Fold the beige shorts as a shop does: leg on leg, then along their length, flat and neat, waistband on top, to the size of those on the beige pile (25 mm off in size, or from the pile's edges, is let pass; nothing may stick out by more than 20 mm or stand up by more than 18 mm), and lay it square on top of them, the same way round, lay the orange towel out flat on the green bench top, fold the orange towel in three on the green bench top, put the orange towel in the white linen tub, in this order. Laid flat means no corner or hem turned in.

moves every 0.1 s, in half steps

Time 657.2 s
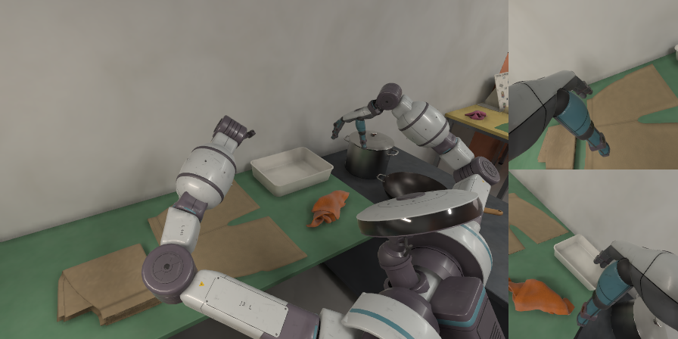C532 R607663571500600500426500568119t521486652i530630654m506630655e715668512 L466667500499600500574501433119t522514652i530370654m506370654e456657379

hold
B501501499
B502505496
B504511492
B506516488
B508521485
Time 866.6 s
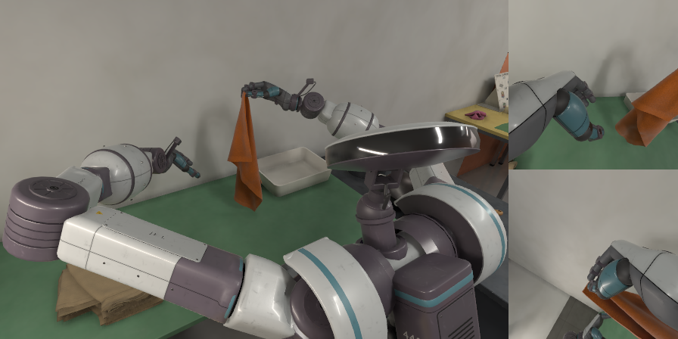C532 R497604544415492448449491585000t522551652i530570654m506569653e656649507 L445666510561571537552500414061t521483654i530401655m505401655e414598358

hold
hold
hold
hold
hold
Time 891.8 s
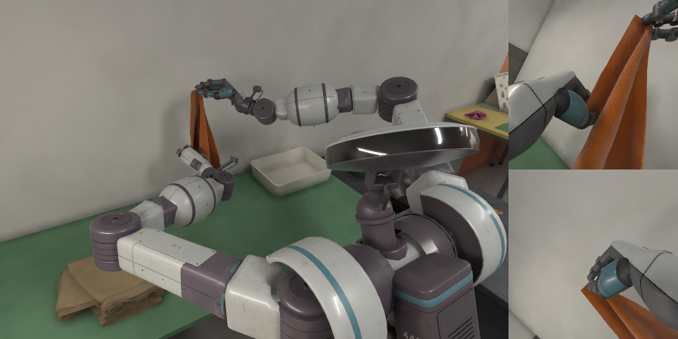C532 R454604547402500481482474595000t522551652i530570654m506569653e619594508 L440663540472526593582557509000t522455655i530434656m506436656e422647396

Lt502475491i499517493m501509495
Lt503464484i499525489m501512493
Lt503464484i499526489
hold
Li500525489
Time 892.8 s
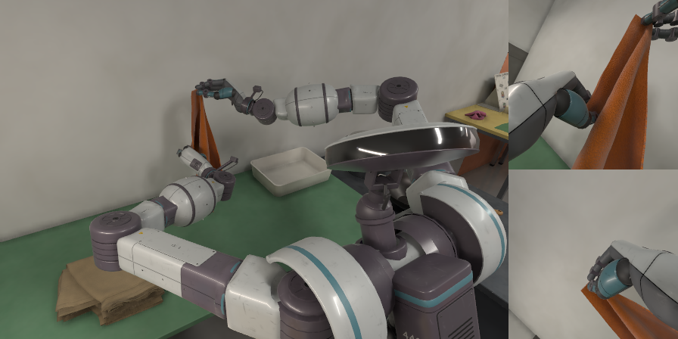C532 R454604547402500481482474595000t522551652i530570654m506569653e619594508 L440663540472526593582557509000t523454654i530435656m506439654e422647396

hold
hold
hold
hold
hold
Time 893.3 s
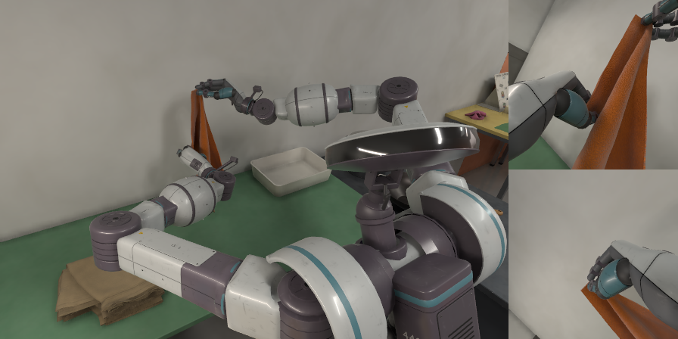C532 R454604547402500481482474595000t522551652i530570654m506569653e619594508 L440663540472526593582557509000t523454654i530435656m506439654e422647396

hold
hold
hold
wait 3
R504498504 L498494502498500500500
R506496508502498500500 L496490502496502502500
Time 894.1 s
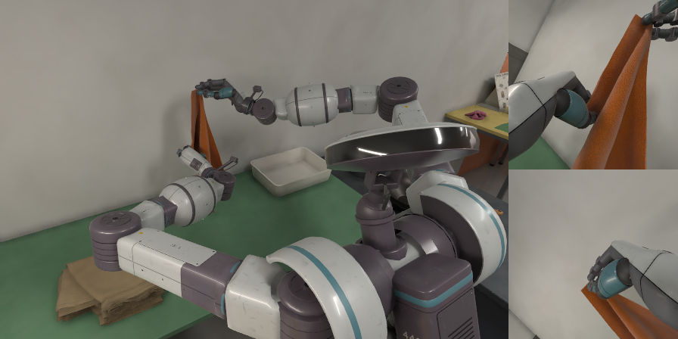C532 R454604547402500481482474595000t522551652i530570654m506569653e620594508 L440663540472526592582557508000t523454654i530435656m506439654e422647396

R510494512 L494484502494504502500
R510496514500496500500 L492484502492504502500e492476490
R512492514500496502500 L490480502490504504500e492470490
R514494516502496502500 L492480502490504504500e492472488
R514494518502496502500 L490476502488506504500
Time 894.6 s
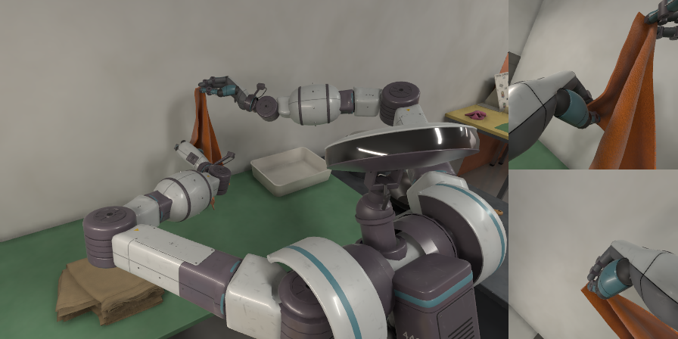C532 R457603550402499478479473594000t522551652i530570654m506569653e623599509 L438659540474532591580559502000t523454654i530435656m506440654e420641393

R514494520502496502500 L490474504488506504500
R514496520502494502500 L488472504488506504500
R516492522 L488472504486506504500
R518494522502494502500 L490470504486508504500e492462484
R518494520502494502500 L490466504486508504500e494458486
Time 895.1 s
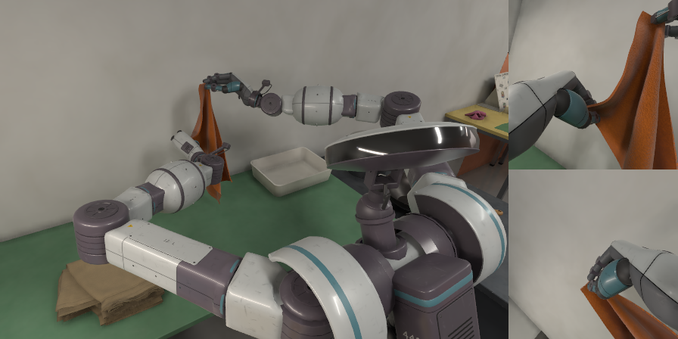C532 R461601556404499473475471592000t522551652i530570654m506569653e626608512 L435652541478542588578562490000t523453654i530435656m506440654e418633390

R518498524502494502500 L488466506484508504500e494458484
R516494524502494502500 L488466506484508506500
R514500520502496502500 L490474504488506504500
R512500516502496502500 L492482504490504502500
R510498514e498554504 L494482504492504502500
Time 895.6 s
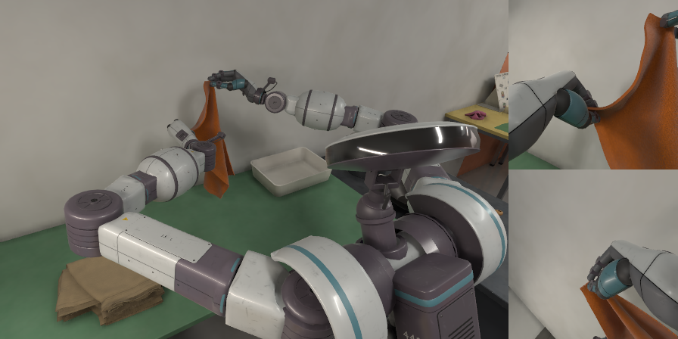C532 R465600561405499469471469590000t522551652i530570654m506569653e628627514 L432645542481552584575563478000t523453654i530435656m506440654e417625387

R508502516500498502500e500516500 L494482504492504502500
R506496512502498504500e502470498 L494476504490506504500
R510506518504496502500e502430494 L492470504486508506500
R518500524504494502500e502422492 L490464508484508506500
R520502526502492500500e496442494 L490464508482508506500
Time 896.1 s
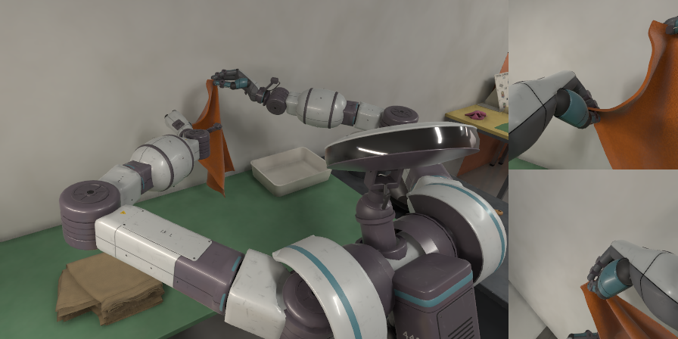C532 R468600566406497466469466589000t522551652i530570654m506569653e628618513 L430639544483560579571563467000t523453654i530435656m506440654e417617385

R516510526502492500500e492464496 L492466510482508506500
R514508526502494500500e492472498 L492466512482508506500t503464484
R514508524502494502500e490478498 L490466512482508504500
R514508524502494502500e490484500 L492466510484510504500
R514510524504494500500 L494466508484510506500
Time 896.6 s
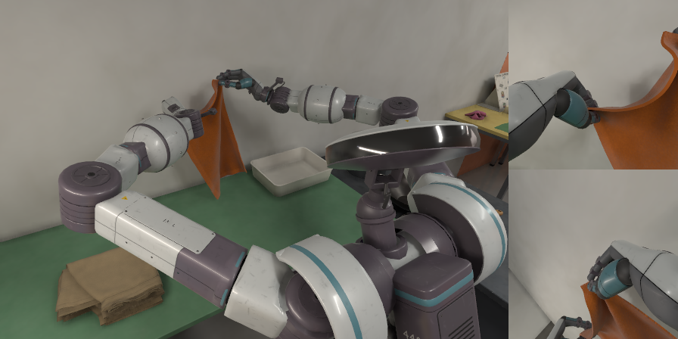C532 R472602571408497460464464586000t522551652i530570654m506569653e626611512 L428631546486570570565560454000t523453654i530435656m506440654e419606385

R512514524504494500500 L494474510482508506500
R510514522502494502500 L494470512482508506500
R510516522502494502500 L496472512484508506500e520456512
R510516520502494502500 L496472512484508506500
R510514520502496502500 L496472510486506504500
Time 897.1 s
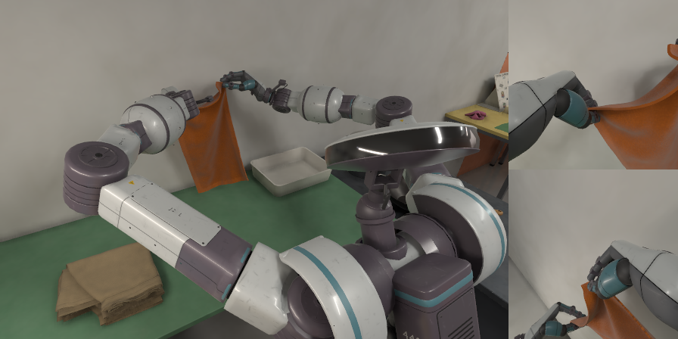C532 R475607577411497455459462583000t522551652i530570654m506569653e622612513 L427624549487580559558554439000t523453654i530435656m506440654e424596388

R508512518502496502500 L498472510486506504500
R506514516502494500500 L498478510486506504500
R506516516502494500500 L498478510486506504500
R506514516502496502500 L500480510488506504500e520472514
R506514514502496502500 L500480510490506504500
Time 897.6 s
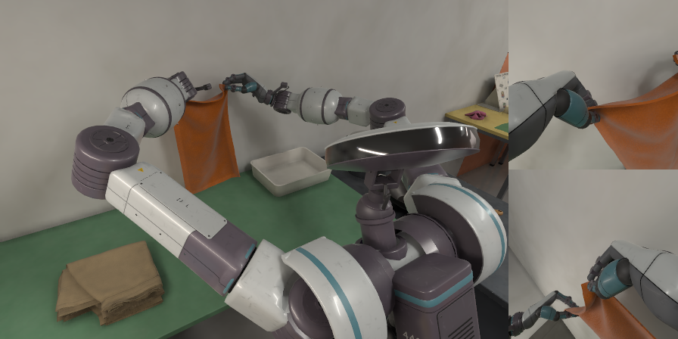C532 R477610581413497451456460580000t522551652i530570654m506569653e617614513 L426619551487586550553549430000t523453654i530435656m506440654e429589392

R504512512502496502500 L500480510490506504500
R504512510 L500482508490504504500
R502512510500496500500 L500484508492504504500
R502510508 L502486506492504502500
R502508508502498502500 L502488506494504502500
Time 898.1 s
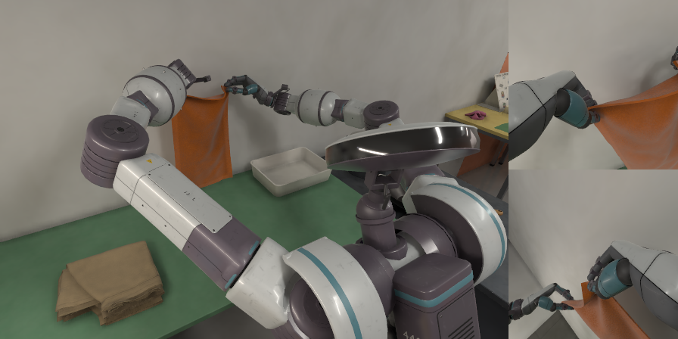C532 R478613584415497448454459578000t522551652i530570654m506569653e613616513 L426614553486590542548543423000t523453654i530435656m506440654e432585395

L500492504496502502500
hold
hold
hold
hold
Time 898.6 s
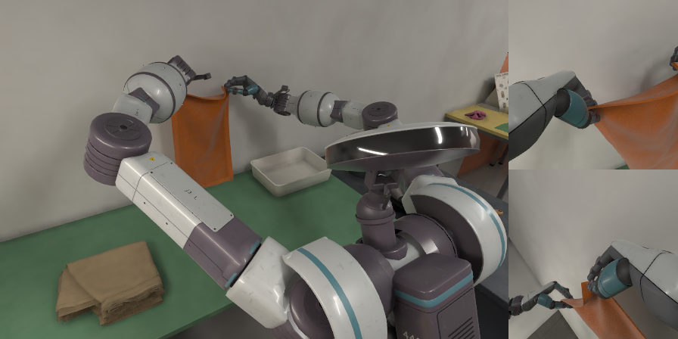C532 R478614585415497448454457578000t522551652i530570654m506569653e612617513 L426613553486590541546542422000t523453654i530435656m506440654e433585396

R500502500
hold
hold
hold
hold
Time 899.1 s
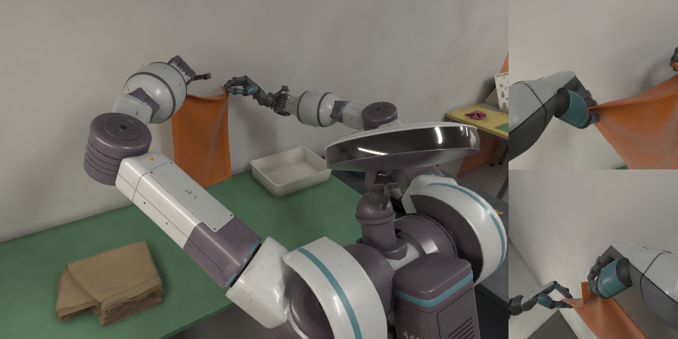C532 R478614585415496448454457578000t522551652i530570654m506569653e612617513 L426613553486590541546542422000t523453654i530435656m506440654e433585396

hold
hold
hold
hold
hold
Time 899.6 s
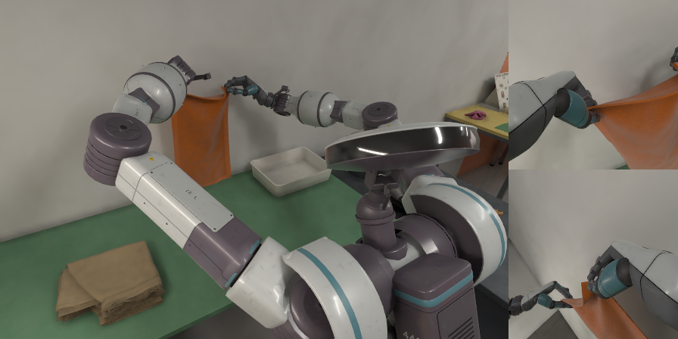C532 R478614585415497448454457578000t522551652i530570654m506569653e612617513 L426613553486590541546542422000t523453654i530435656m506440654e433585396

hold
hold
hold
hold
hold
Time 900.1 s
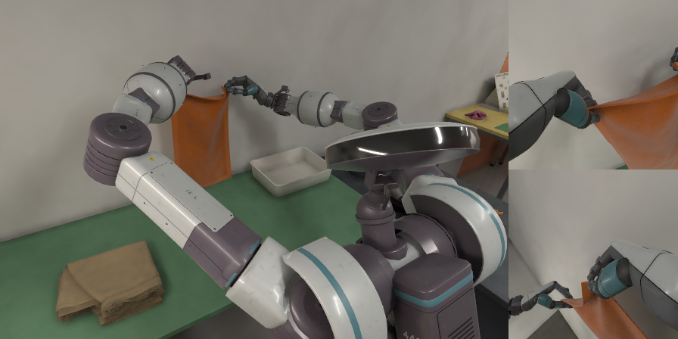C532 R478614585415497448454457578000t522551652i530570654m506569653e612617513 L426613553486590541546542422000t523453654i530435656m506440654e433585396

hold
hold
hold
hold
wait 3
R484510508506496500500 L484506506
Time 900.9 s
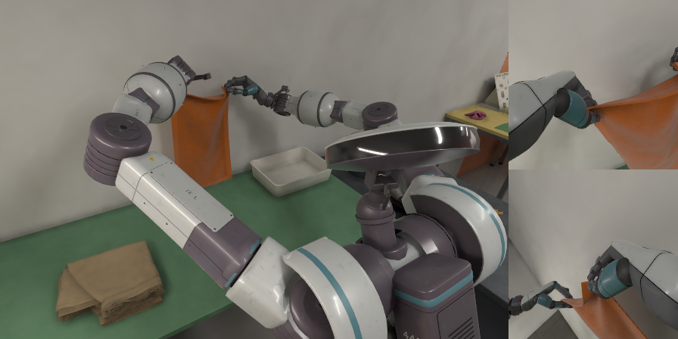C532 R478614585415497448454457578000t522551652i530570654m506569653e612617513 L426613553486590541546542422000t523453654i530435656m506440654e433585396

R468522513510494502500 L470514512502500502500
R460534511512492502500 L464524511
R466538505512492504500 L468530505502500500500e492514496
R478538500514494504500 L478532498504500500500e490510490
R490538494514494504500 L490530490504500502500
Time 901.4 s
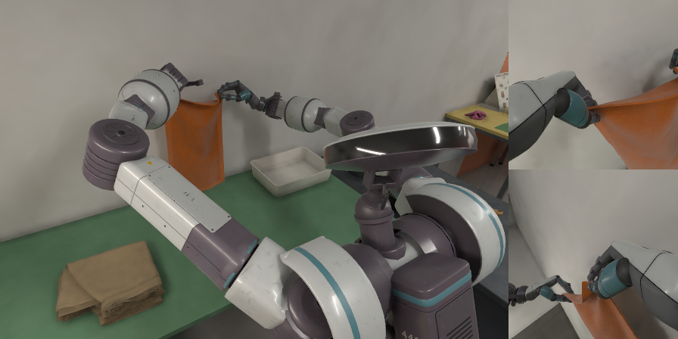C532 R470623587418501442450448570000t522551652i530570654m506569653e594626512 L419619555485589542546544423000t523453654i530435656m506440654e431588397

R500540484518490504500 L502538476504500504500
R506548472522484504500 L511548464506500504500
R513554460522482504500t503528487 L515560452506500504500
R521556452524482504500e502516500 L521562444506500502500e463524447
R529550450524482504500 L531558442506500504500e467526447
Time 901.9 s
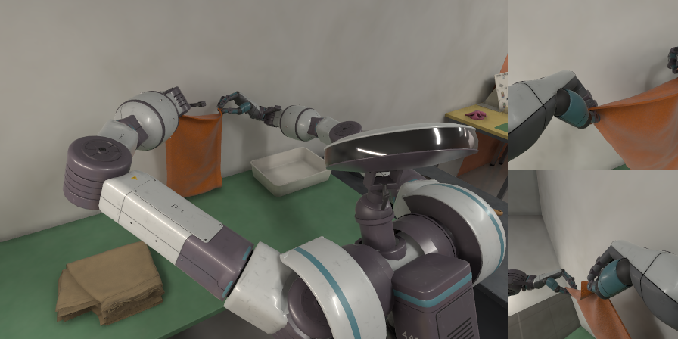C532 R473636578426510434445435552000t522551652i530570654m506569653e587635511 L421632546482586547545550426000t523453654i530435656m506440654e424594386

R533546449524482502500 L535552443508500504500e469530452
R533546449524482502500 L535550445508500504500e471534454
R533546447524480502500 L533550443506500504500e473536456
R533548445524480502500 L533554443506500504500e475538458
R533546445526482502500 L533554441508500504500e477538458
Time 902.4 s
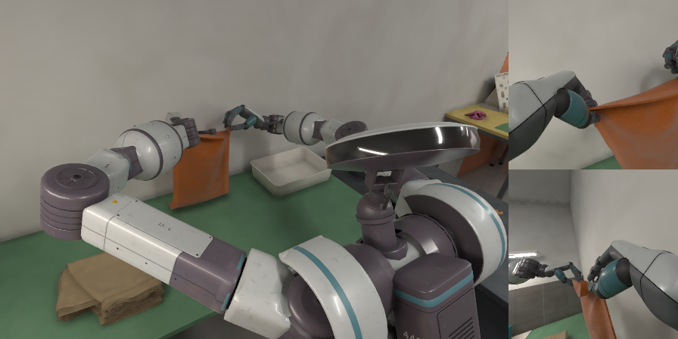C532 R481647566435522427441426530000t523551652i530569654m506569653e594635512 L430644532479582553543556429000t523453654i530435656m506440654e416603374

R535552441526482502500 L535560439508502504500e479542460
R537556439526480502500 L537560439508502506500e481546464
R539560439526480502500 L537564437508500506500e481546462
R537560439528480502500 L537568435508500506500e483550466
R537564437528480502500 L537572435508500504500e485554466
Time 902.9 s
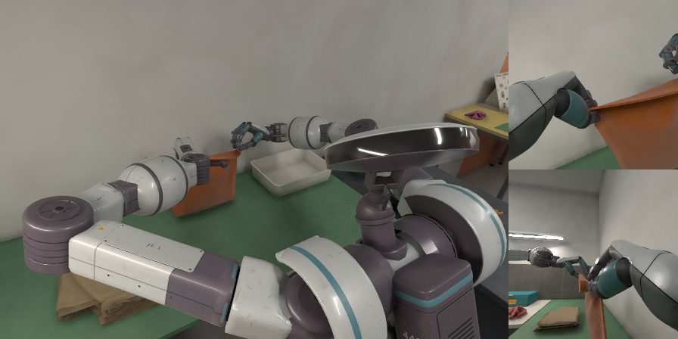C532 R491665548447540425440420500000t523550652i530569654m506569653e603633514 L440661514474576560539565434000t523453654i530435656m506440654e411615364

R537562437526480502500 L537570437508500504500e488550472
R537562439526482500500 L537570437508500506500e488548472
R535562439526482502500 L537568439508500506500e492550478
R533562443524480502500e526502502 L535568443504500504500e496546482
R531558444520480502500e528516502 L533562447e498536484
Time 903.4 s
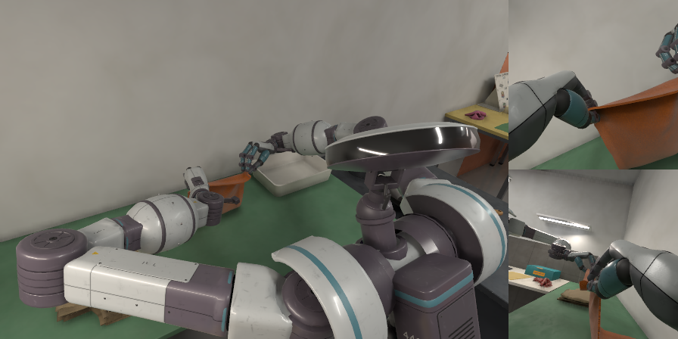C532 R500681532458555428445422472000t523550652i530569654m506568653e610631514 L449678498471570565536571439000t523453654i530435656m506440654e408628357

R531558446520480502500e526516502 L533564447500500502500e500534488
R531558448520482502500e520506500 L531560446e498534490
R529554448518482504500e514498500 L531560448498498502500e500534494
R529554448518482504500 L529560448498498502500e500534496
R529552450518480502500 L529558450e502534498
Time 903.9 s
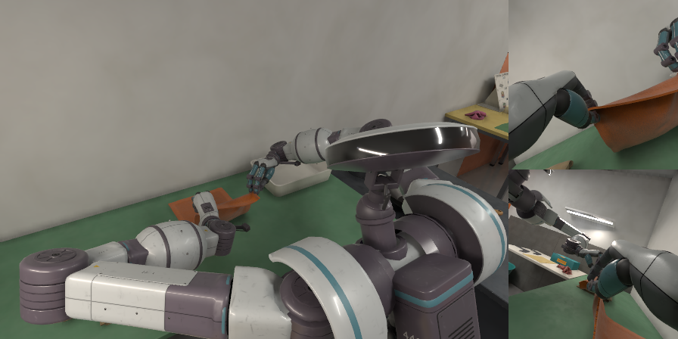C532 R508696520466565432452426453000t523550652i530569654m506568653e616634515 L457693485469570565535571439000t523453654i530435656m506440654e408637355

R529554452520480502500 L529558452500500504500e502536498
R525552452520482502500 L529554454e502536498
R525548454518482502500 L529554456498498502500e502536502
R525548456512482502500 L527552456e504534504
R523546460508482502500e506522500 L525550458496498500500e504530502
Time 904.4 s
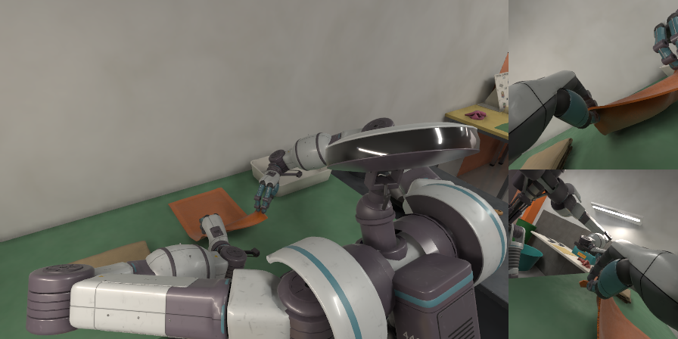C532 R516711507476575439465434433000t524550652i530569654m506568653e617633515 L465709472467570564534572439000t523453654i530435656m506440654e409647355

R523548460506484502500e510536500 L523550460494496500500e504530506
R523548462506484502500e508530500 L525550462494496498500e506532508
R521546464506484502500 L525546464494496498500e506530510
R519544464506484500500 L523544466
R517538468506484502500 L519540468494496500500e506540494
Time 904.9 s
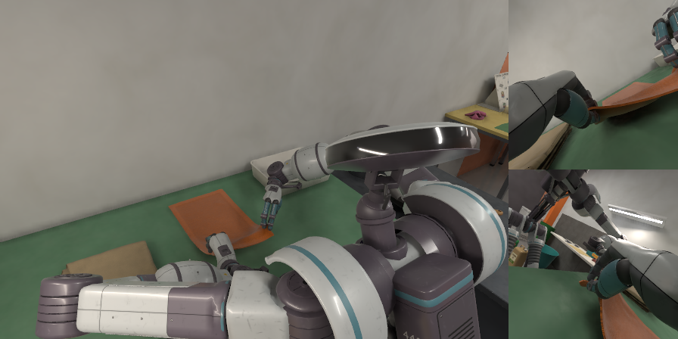C532 R521722498482578440475437426000t524550652i530569654m506568653e618639515 L471720463466573560537569438000t523453654i530435656m506440654e410655356

R516536470506486502500 L516538470e508548484
R514532474504488500500 L516534474496498498500
R514532476502492500500 L514532476496500498500
R510528480500492500500 L512528480496500498500
R510528482500492500500 L512526480
